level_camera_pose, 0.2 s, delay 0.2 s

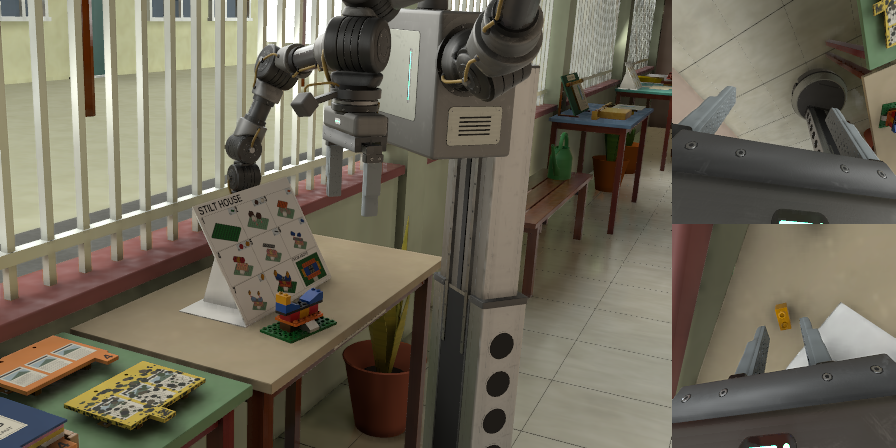R -232 672 2191, 0 100 0, 96 0 28, 38. L 31 259 1114, 0 100 0, -39 0 92, 110. Base. Camera 725, 1 26 97, 100 -4 0
R442668798500600500596500528038 L508565529500600500461500592110 B500500500

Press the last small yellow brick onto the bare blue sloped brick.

R442672798
